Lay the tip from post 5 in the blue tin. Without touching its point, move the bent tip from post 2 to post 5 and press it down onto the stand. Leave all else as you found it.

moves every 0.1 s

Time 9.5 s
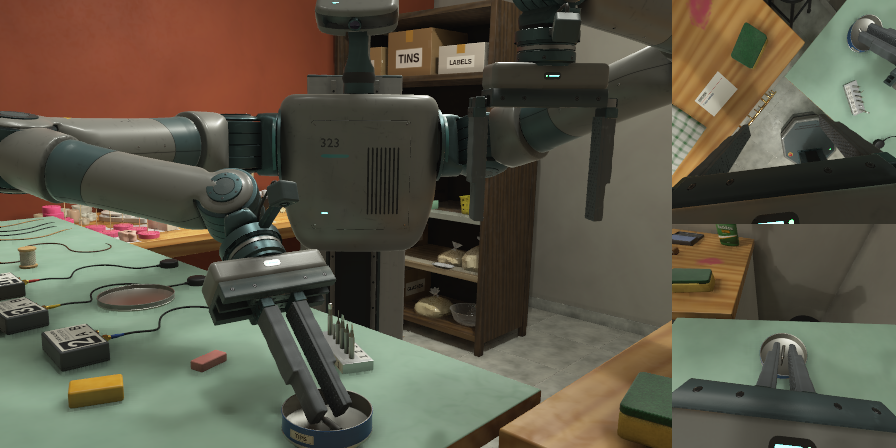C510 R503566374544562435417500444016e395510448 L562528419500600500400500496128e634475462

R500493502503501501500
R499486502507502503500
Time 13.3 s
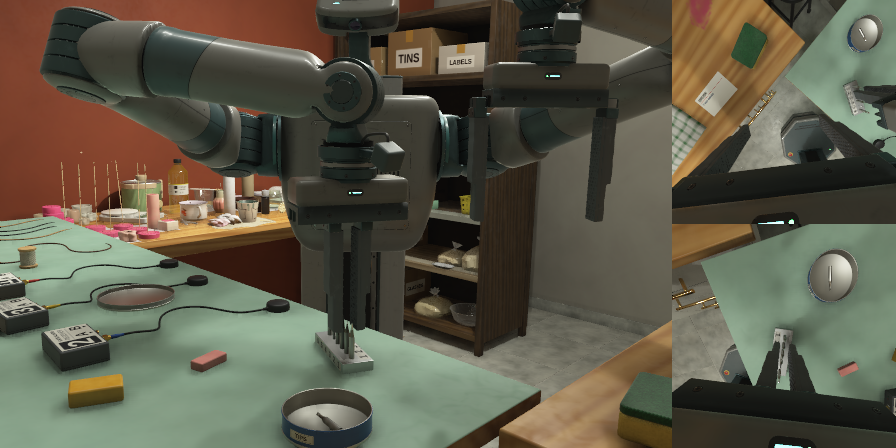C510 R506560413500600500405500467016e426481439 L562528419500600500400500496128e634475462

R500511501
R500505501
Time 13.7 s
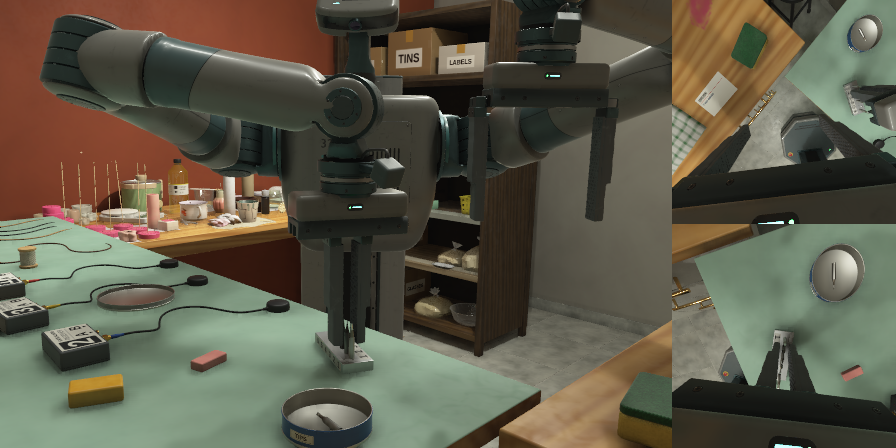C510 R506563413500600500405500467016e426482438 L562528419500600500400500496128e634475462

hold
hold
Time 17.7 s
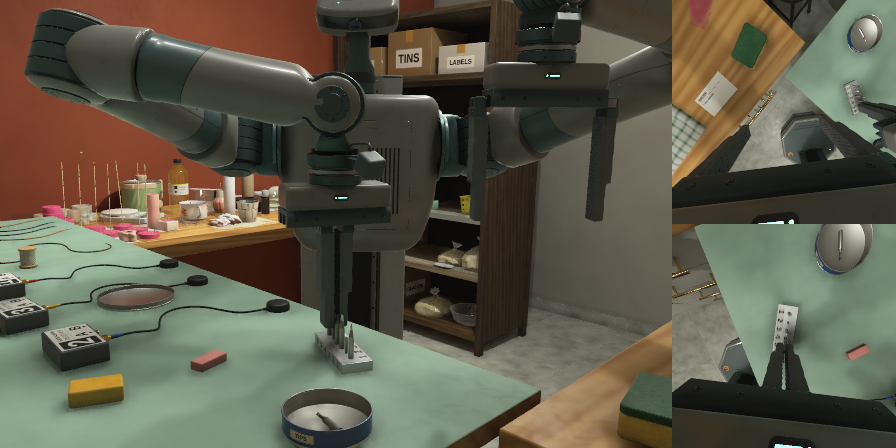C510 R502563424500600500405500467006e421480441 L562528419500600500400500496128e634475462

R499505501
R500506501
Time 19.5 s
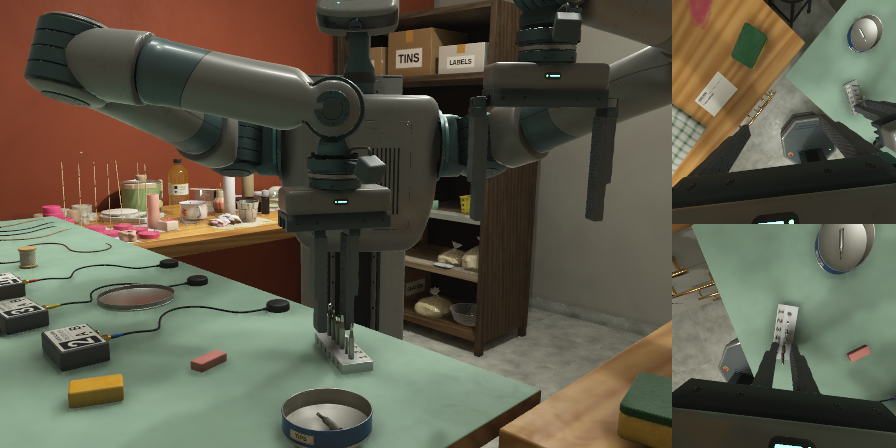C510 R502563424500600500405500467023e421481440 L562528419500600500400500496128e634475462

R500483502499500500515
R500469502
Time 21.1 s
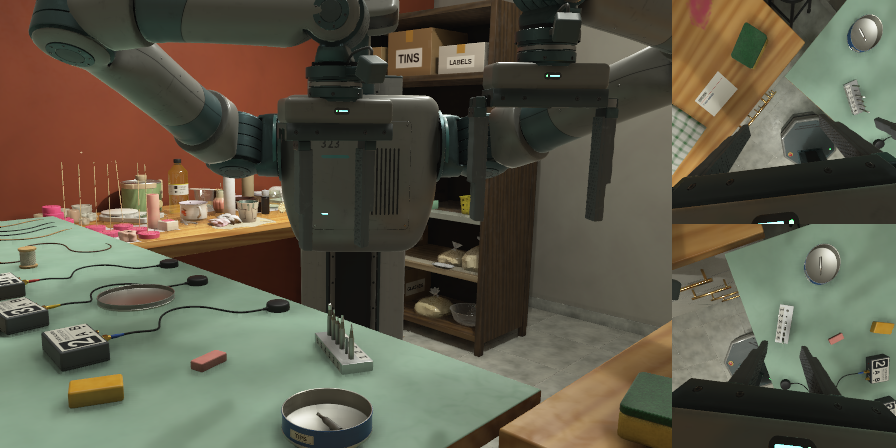C510 R502538424500600500405500467060e420468446 L562528419500600500400500496128e634475462

hold
hold
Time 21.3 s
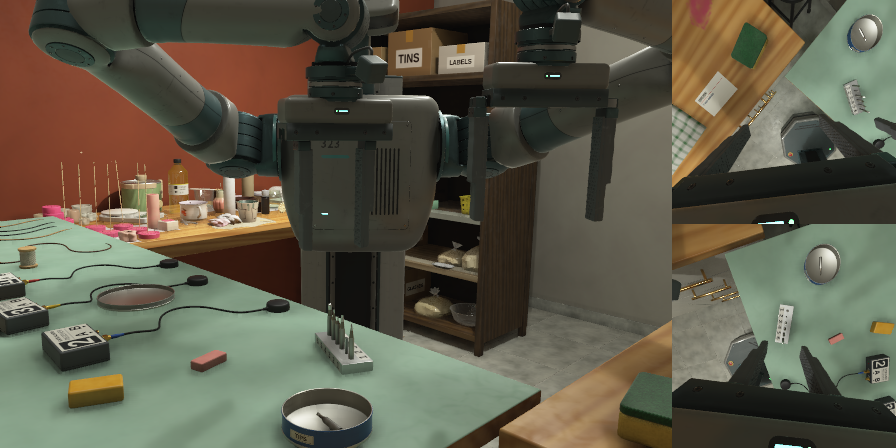C510 R502538424500600500405500467060e420468446 L562528419500600500400500496128e634475462

done
